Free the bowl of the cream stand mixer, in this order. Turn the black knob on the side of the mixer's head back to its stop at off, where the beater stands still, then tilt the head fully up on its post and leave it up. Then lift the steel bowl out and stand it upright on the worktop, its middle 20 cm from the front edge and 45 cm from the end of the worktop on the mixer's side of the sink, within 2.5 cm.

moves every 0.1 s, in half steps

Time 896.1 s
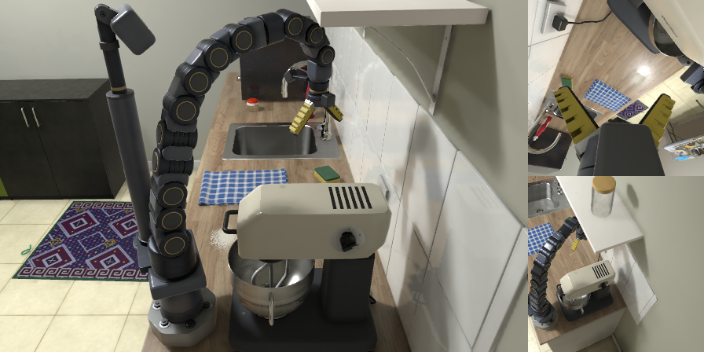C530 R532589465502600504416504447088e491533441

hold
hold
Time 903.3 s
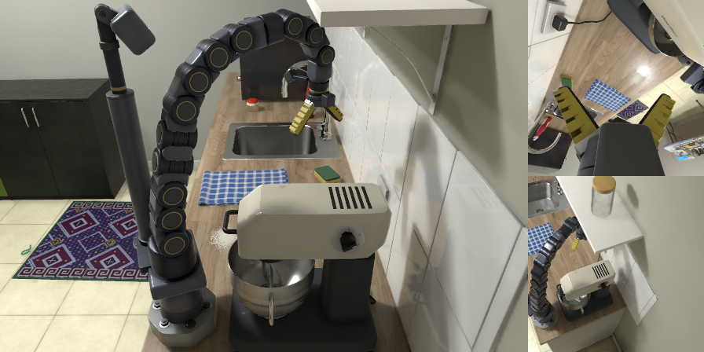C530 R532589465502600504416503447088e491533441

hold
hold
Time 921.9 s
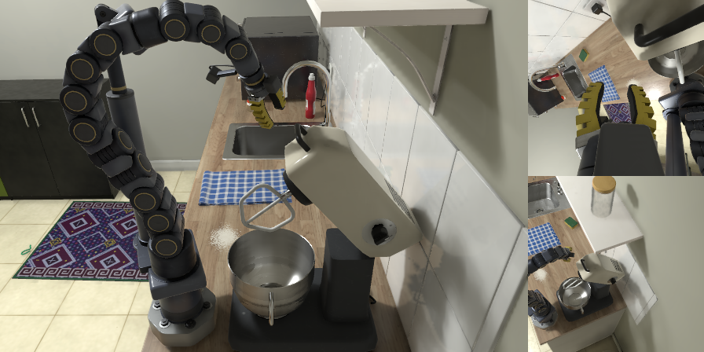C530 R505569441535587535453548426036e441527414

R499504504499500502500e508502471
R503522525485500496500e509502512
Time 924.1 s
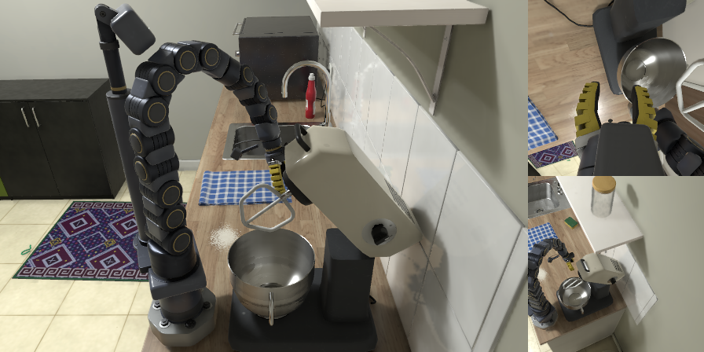C530 R513623452526592472468481407045e474542446

R488582483474500510500
R486562482481502505500
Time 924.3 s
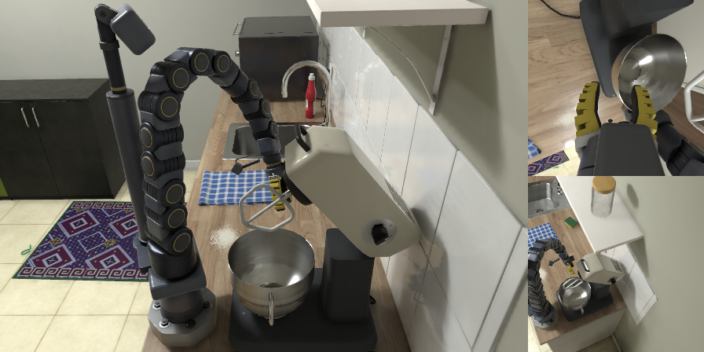C530 R512633450523590463469470410045e478548454

R489540489488502503500
R495520493493502502500
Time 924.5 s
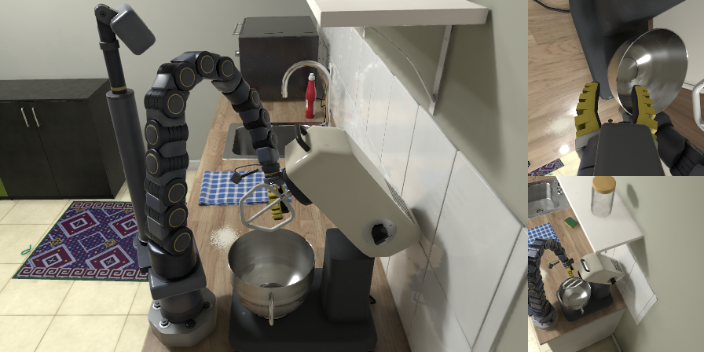C530 R511637449522588458469466411045e479552458

R497508498
hold
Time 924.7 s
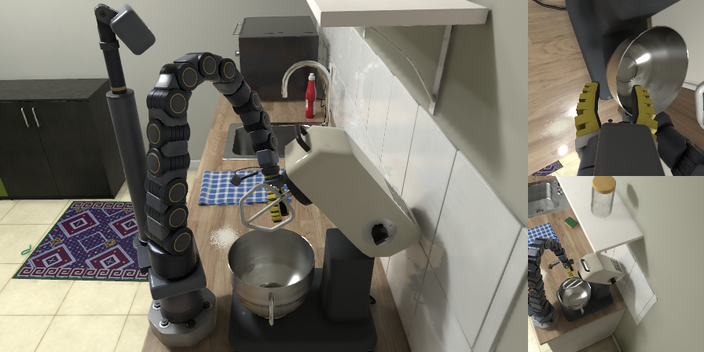C530 R511638449521588457468464412045e479553459

hold
hold
R502510497
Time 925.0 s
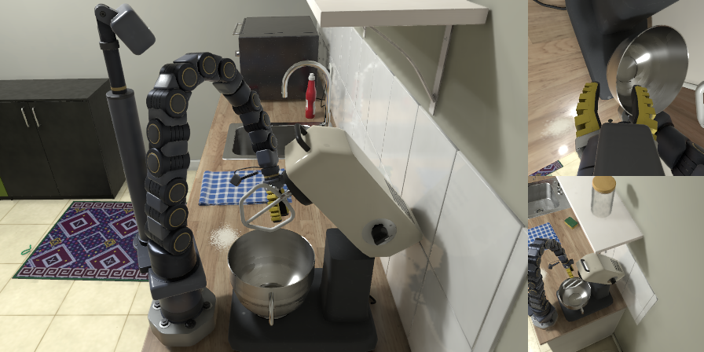C530 R511638449521588457468464412045e479553459

R502520494500500500495
R505532491
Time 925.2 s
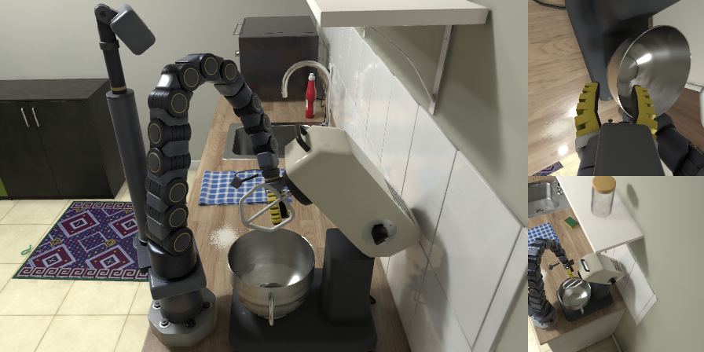C530 R511641448521588457468464412045e480554460

R506542489500500500492
R506546489
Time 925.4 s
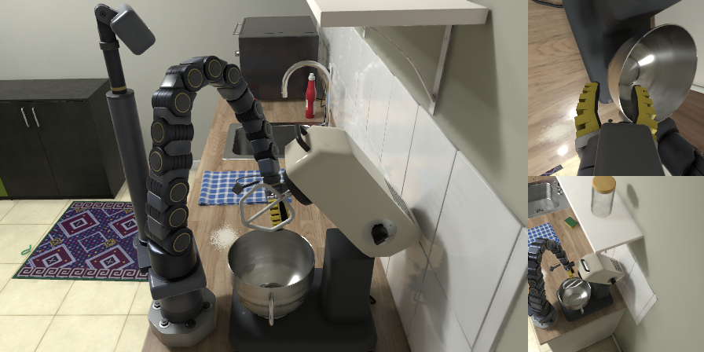C530 R512645447521588457468464412044e482558462

R506546489500500500491
R506536492
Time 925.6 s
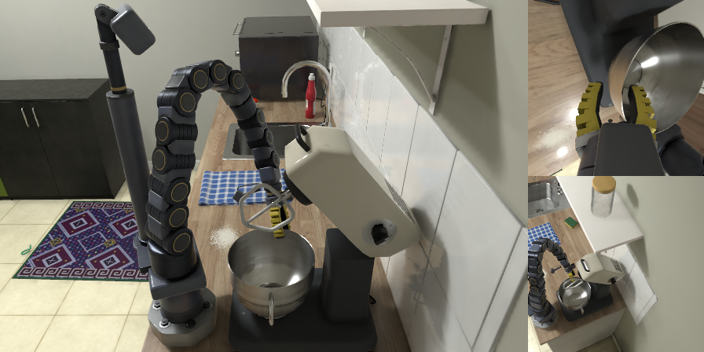C530 R512650446521588457468464412037e484562465

R503524492
hold
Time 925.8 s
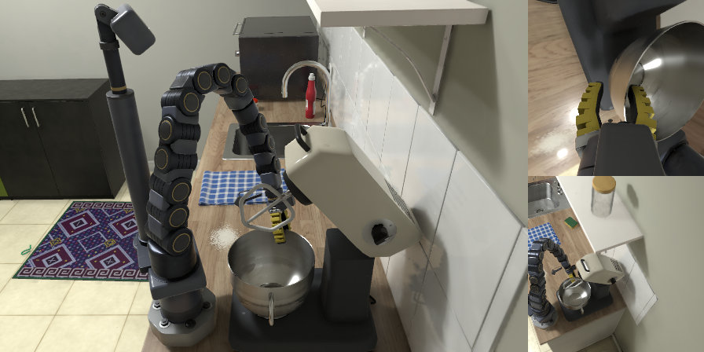C530 R513653445521588457468464412037e485564466

R500504500
R500502500500500500463
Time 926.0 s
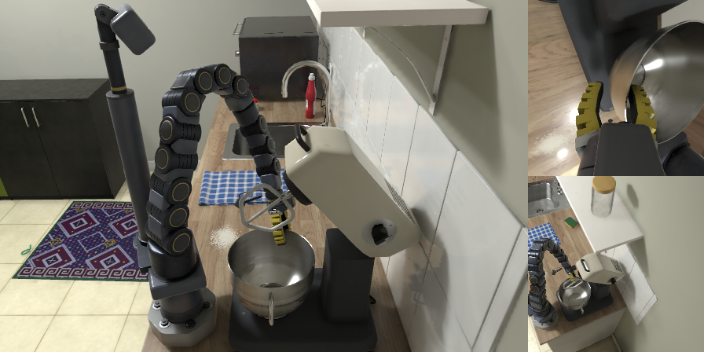C530 R513653445521588457468464412037e485565466

hold
hold
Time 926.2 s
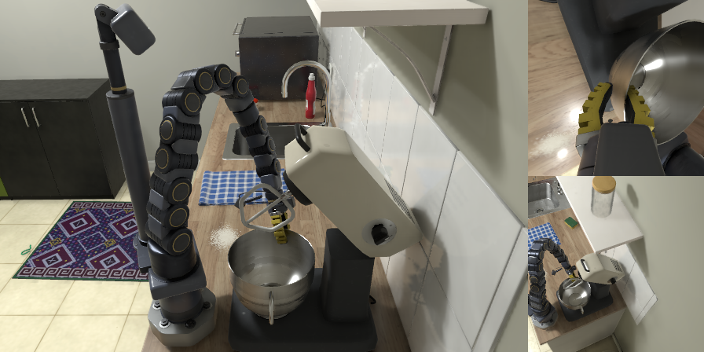C530 R513654445521588457468465412004e485565466

R498498499
hold
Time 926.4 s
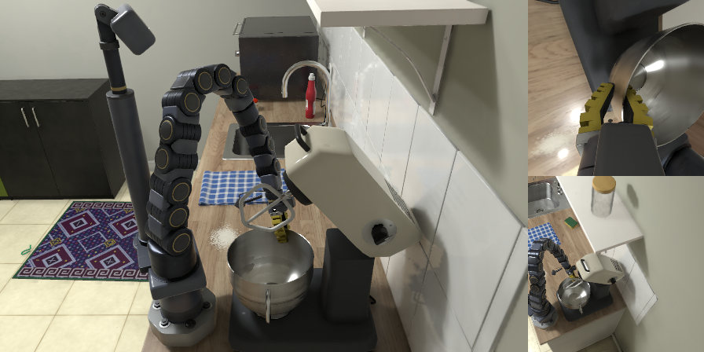C530 R513654445521588458468465412002e485565466

R498490499
R498480499
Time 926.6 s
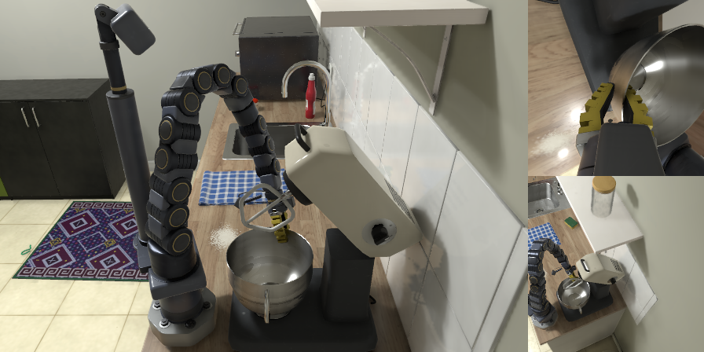C530 R513653445521588458468466412002e484564465

R500468500
R502460501
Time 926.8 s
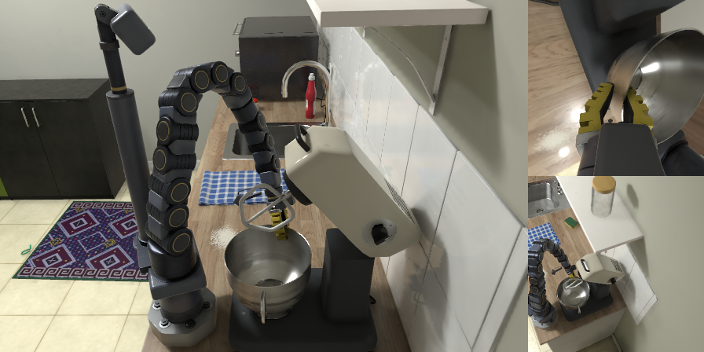C530 R512650445521588458468466412004e484561463

R502462501
R500472500e497478485
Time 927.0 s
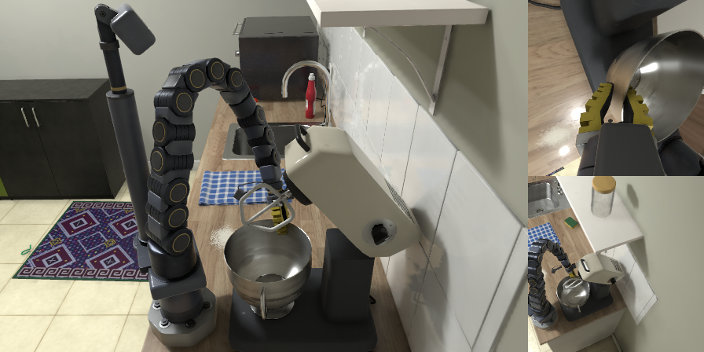C530 R513646445521588458468466412003e482558461

R499480502
hold
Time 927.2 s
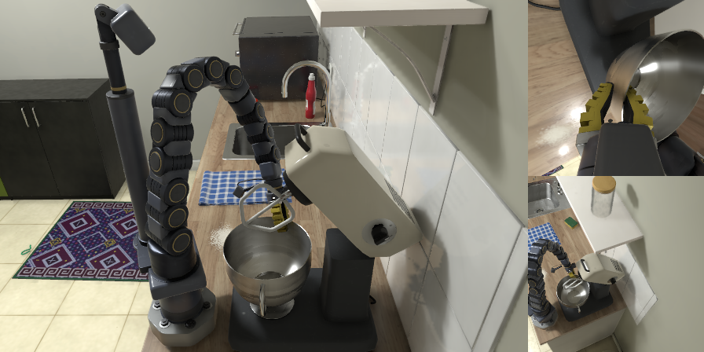C530 R512644445521588458468466412003e482557460

hold
hold
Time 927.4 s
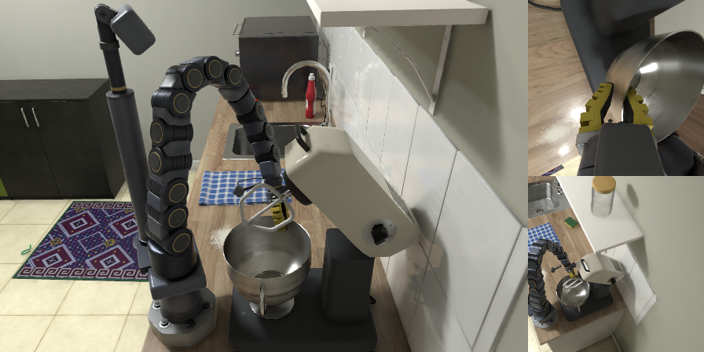C530 R512644445521588458468466412003e482556459

R501496511493500502500
R503496525493502502500
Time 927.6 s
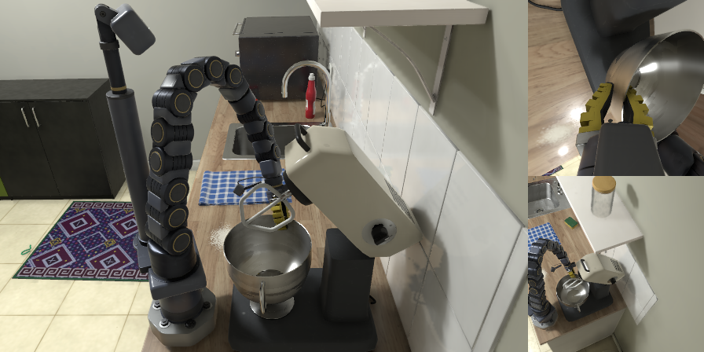C530 R513644447521588457468465412003e482557460

R506498548496504502500
R505500568496506502500
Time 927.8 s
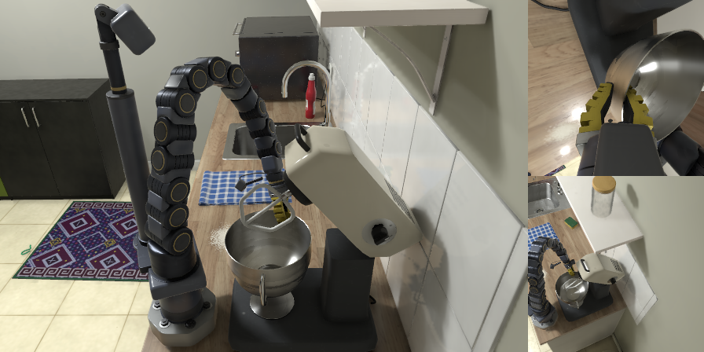C530 R513644452520588456466464413003e483557463

R506500589497508500500
R506500602497510500500
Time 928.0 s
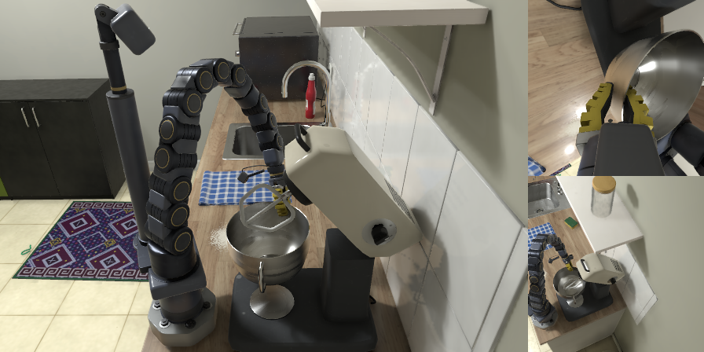C530 R514644463519588456463464414004e484559469

R502502611499510502500
R492504611499510502500
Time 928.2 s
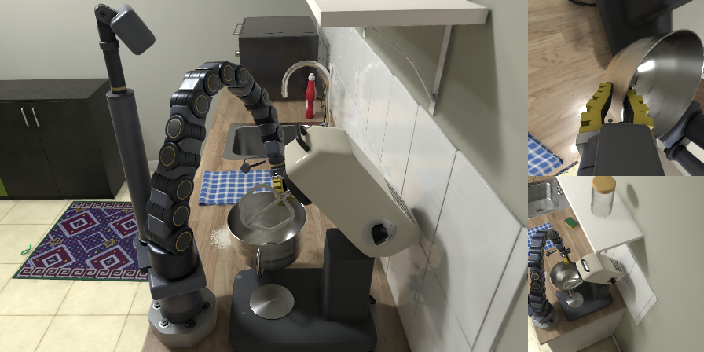C530 R514644475516588455460464416004e485561476

R478510605497512500500
R467514601496512502500
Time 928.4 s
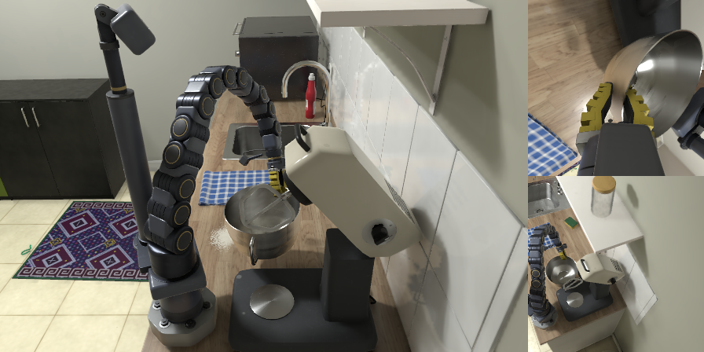C530 R511646486515588454456464418004e484565483

R455516599498510503500
R446520595499510502500
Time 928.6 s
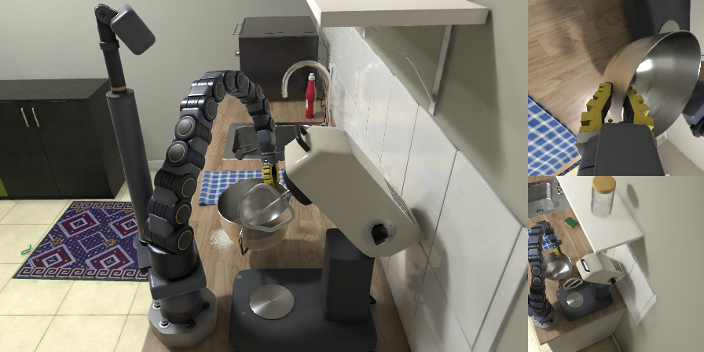C530 R506648497513588454453464419004e482569490

R442522590497512500500
R443524582496510502500
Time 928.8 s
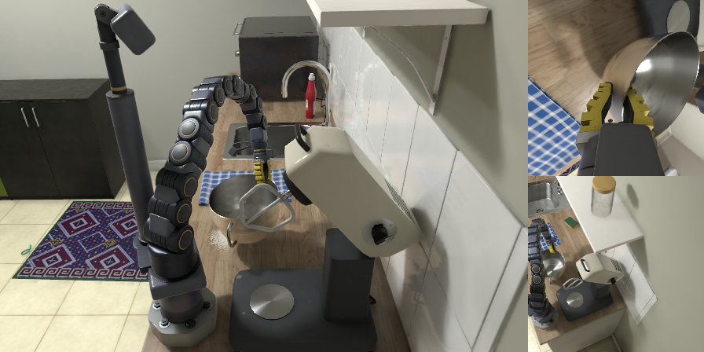C530 R500650506511588453449464422004e479574496

R454536565498508503500
R471546541
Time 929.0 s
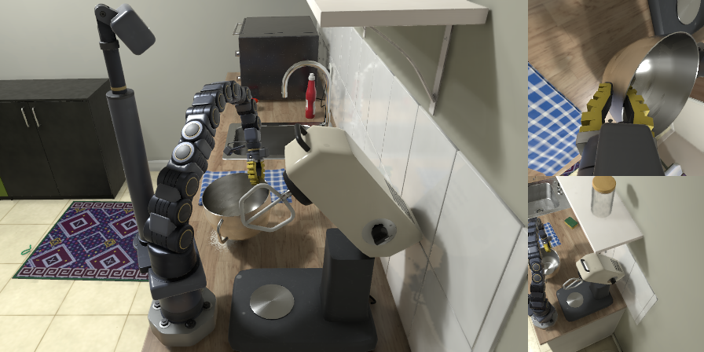C530 R495655512509588453447464423004e477579502

R485544519
R497532508
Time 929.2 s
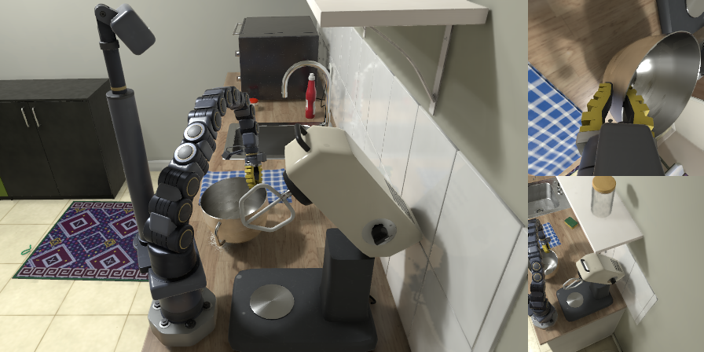C530 R494659514509587452447464423003e476583504

R502524501
R501518498
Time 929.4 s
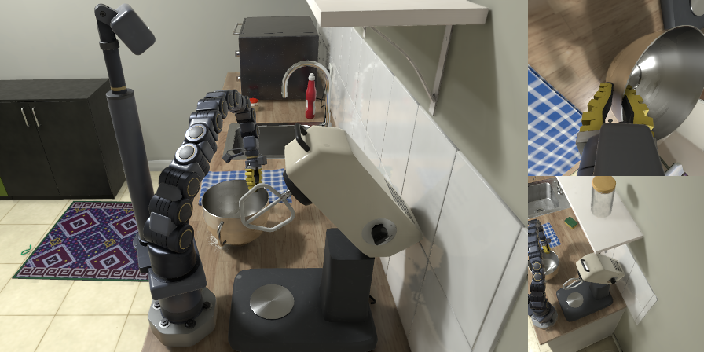C530 R494662514509587452447463423002e477586505

R501510498
hold
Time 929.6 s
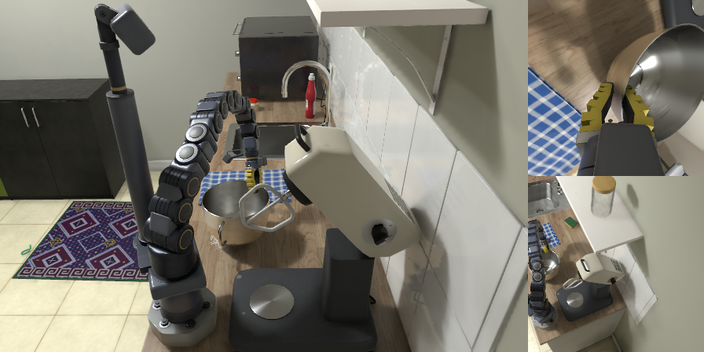C530 R494662514509587452447463423002e477586505

hold
hold
R500504497501502498529
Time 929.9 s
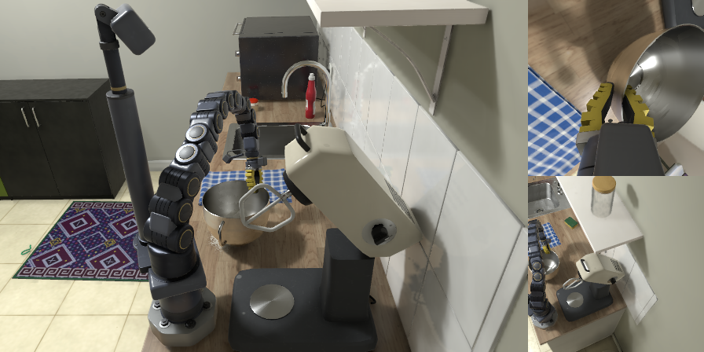C530 R494662514509587452447463423002e477587505

hold
R498504499500500500500
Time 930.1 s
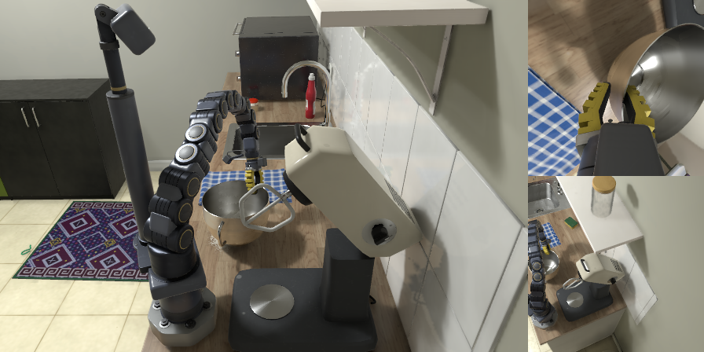C530 R494663514509588453446464423027e477586505

hold
hold
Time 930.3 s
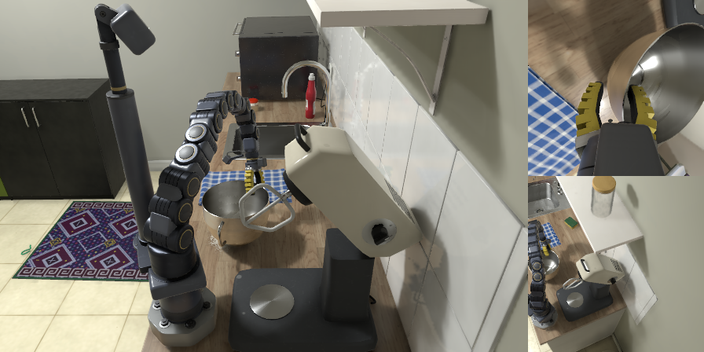C530 R494663514509588453447464423037e477587505

hold
R502494501
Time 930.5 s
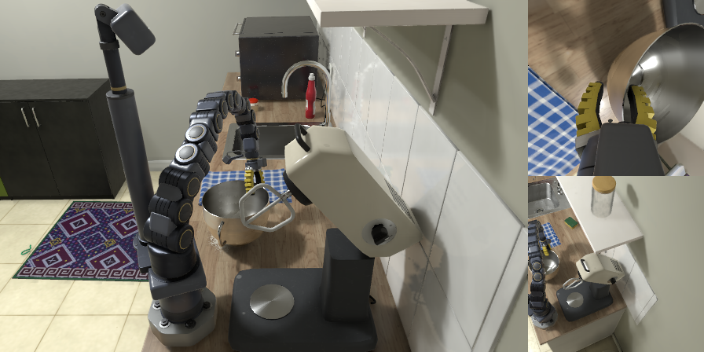C530 R494663514509588453447464423037e477587505

R500486503
R499470504500500500504
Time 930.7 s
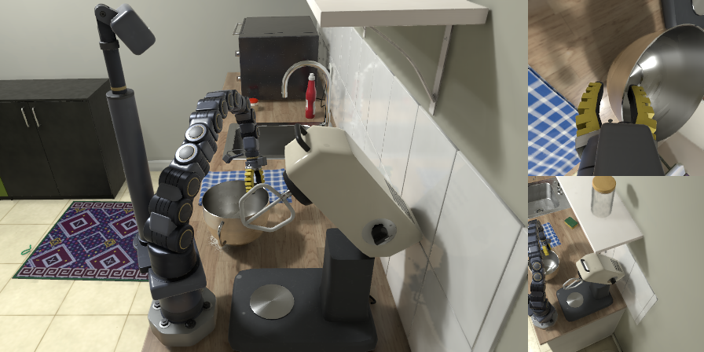C530 R494661514509588453447464423037e477586505

R498454509
R499434512500500500508
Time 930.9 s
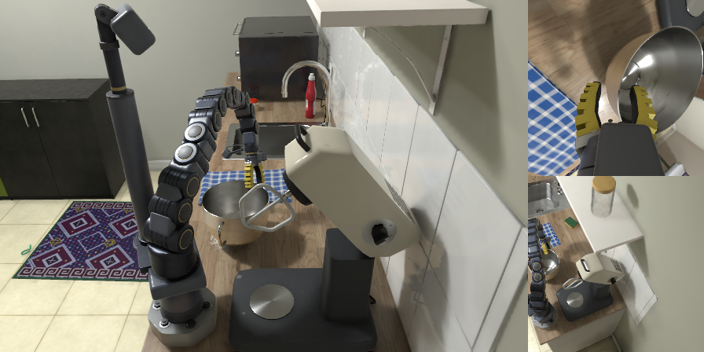C530 R494657515509588453447464423042e476583504

R499418514
R499416514
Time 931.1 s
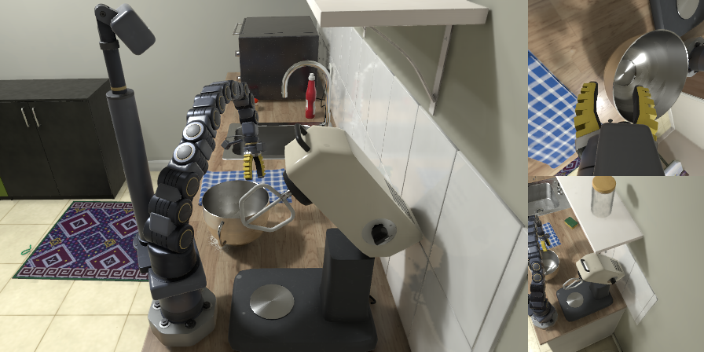C530 R494648516509588453447464423049e476578503

R497426513
R498444509500500500504
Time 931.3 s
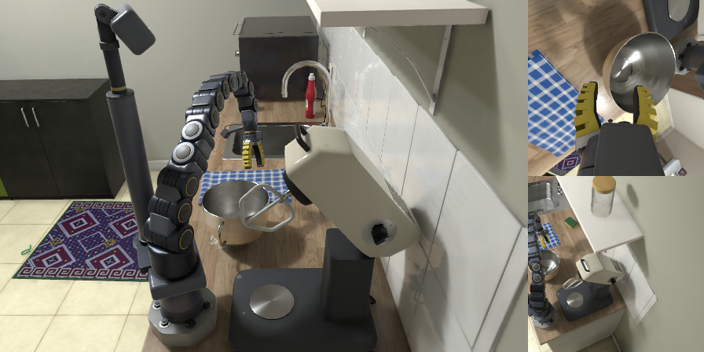C530 R493639518509588453447464423049e475574502

R501464506
R500480503
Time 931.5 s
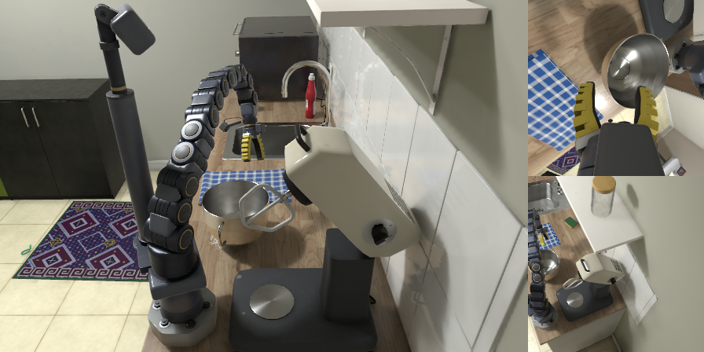C530 R493635518509588453447465423055e475572501

hold
hold
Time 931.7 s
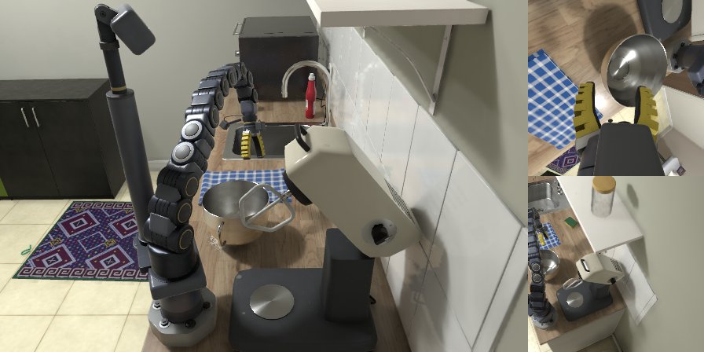C530 R493634518509588453447464423055e475571501

hold
hold
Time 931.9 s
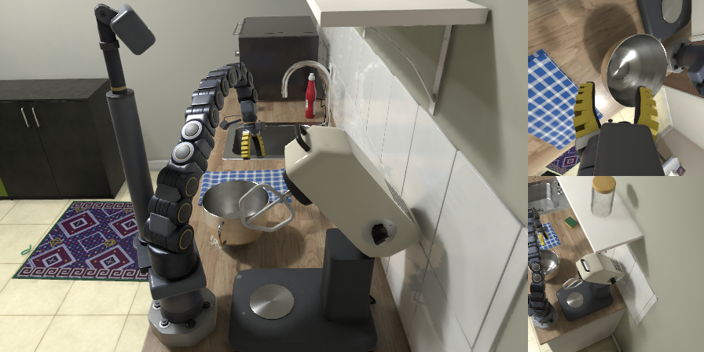C530 R493634518509588453447464423055e475571501

hold
hold
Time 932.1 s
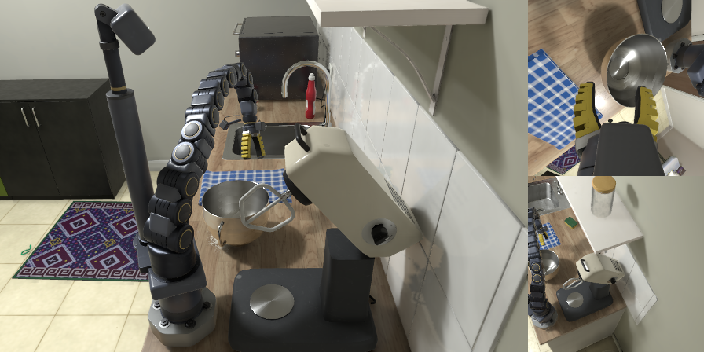C530 R493634518509588453447464423055e475571501

hold
hold
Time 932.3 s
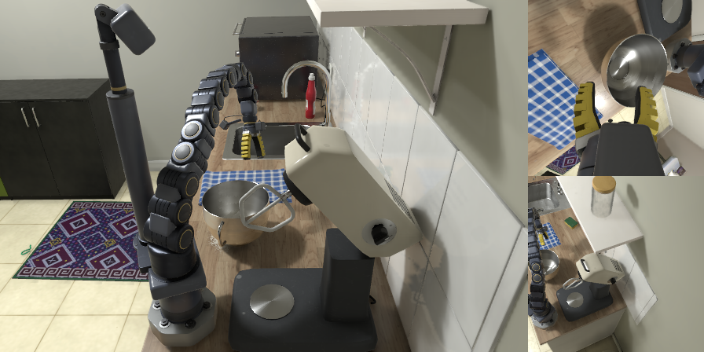C530 R493634518509588453446464423055e475571501

done
